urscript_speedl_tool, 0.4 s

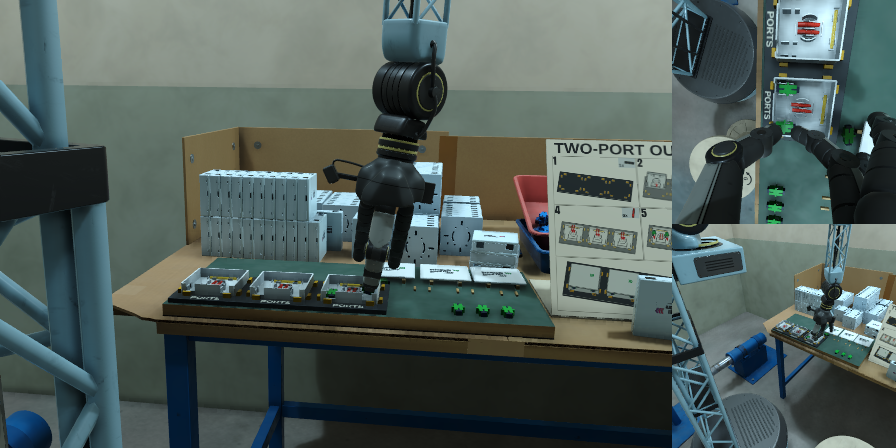R 59 268 881, -17 98 -6, 12 8 99, 11, tips 0 -15 176, 30 112 167, 0 19 178, -30 112 167. Base. Camera 339, 0 21 98, 100 -1 0

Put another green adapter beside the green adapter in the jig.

speedl(in_tool([-0.001, 0.000, 0.004, 0.00, -0.03, 0.00]), a=5)
rq_move(255)
set_thumb([0.000, 0.000, 0.000])
set_index([0.000, 0.000, 0.000])
set_middle([0.000, 0.000, 0.000])
set_ring([0.000, 0.000, 0.000])
set_base([0.000, 0.000, 0.000])
